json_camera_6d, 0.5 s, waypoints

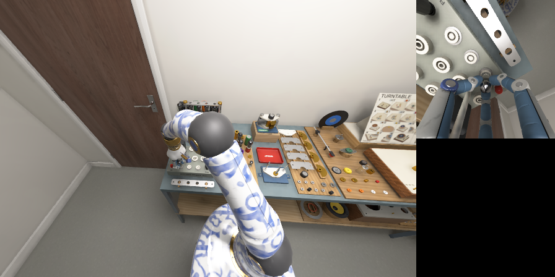R -156 135 760, 0 66 75, -95 24 -21, 13, tips 0 -14 144, 13 8 144, -12 7 145. Base. Head 3 48. Camera 1613, 0 -67 -74
{"arm": {"position": [-0.156, 0.135, 0.760], "rotation": [0.324, 0.707, -0.628, -0.946, 0.243, -0.214], "gripper": 0.013, "thumb": [0.000, -0.014, 0.144], "index": [0.013, 0.008, 0.144], "middle": [-0.012, 0.007, 0.145]}, "base": [0.000, 0.000, 0.000], "head": [0.055, 0.837]}

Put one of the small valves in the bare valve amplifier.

{"arm": {"position": [-0.156, 0.132, 0.757], "rotation": [0.324, 0.702, -0.635, -0.946, 0.244, -0.212], "gripper": 0.000, "thumb": [0.000, -0.007, 0.141], "index": [0.003, 0.002, 0.139], "middle": [-0.003, 0.002, 0.140]}, "base": [0.000, 0.000, 0.001], "head": [0.055, 0.837]}
